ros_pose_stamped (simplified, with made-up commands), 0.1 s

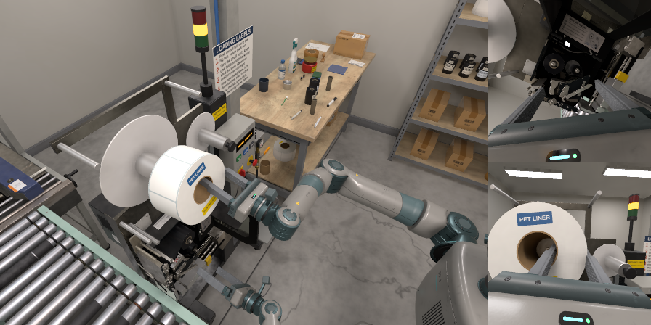R 840 -26 1435, 95 -23 21, -21 -97 -11, 65. L 826 71 1018, 95 -30 -7, -23 -53 -82, 128. Base. Camera 541 500 2043, 25 -68 -69, -94 -34 0
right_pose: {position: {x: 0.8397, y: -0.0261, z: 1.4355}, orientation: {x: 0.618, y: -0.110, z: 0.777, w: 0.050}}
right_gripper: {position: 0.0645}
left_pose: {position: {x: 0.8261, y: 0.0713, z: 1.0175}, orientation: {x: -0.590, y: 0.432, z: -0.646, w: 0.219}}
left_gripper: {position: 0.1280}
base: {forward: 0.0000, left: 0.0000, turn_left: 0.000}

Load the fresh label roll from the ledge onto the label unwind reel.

right_pose: {position: {x: 0.8574, y: -0.0321, z: 1.4347}, orientation: {x: 0.564, y: -0.120, z: 0.816, w: 0.043}}
right_gripper: {position: 0.0550}
left_pose: {position: {x: 0.8253, y: 0.0713, z: 1.0184}, orientation: {x: -0.590, y: 0.433, z: -0.646, w: 0.220}}
base: {forward: -0.0002, left: 0.0000, turn_left: 0.000}
